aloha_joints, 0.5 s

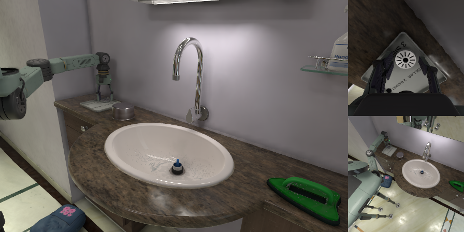R joints -57 98 90 57 84 95 136, 809 314 871, 0 0 -100, 69 -72 0, 64. Torso joints 618. Base. Camera 66 -848 1269, 73 58 -36, 64 -77 4
[-0.989, 1.709, 1.571, 0.987, 1.458, 1.650, 2.374, 0.53, 0.618, 0.000, 0.000, 0.000]

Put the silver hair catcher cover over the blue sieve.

[-0.992, 1.701, 1.576, 0.993, 1.462, 1.640, 2.372, 0.37, 0.618, 0.000, 0.000, 0.000]
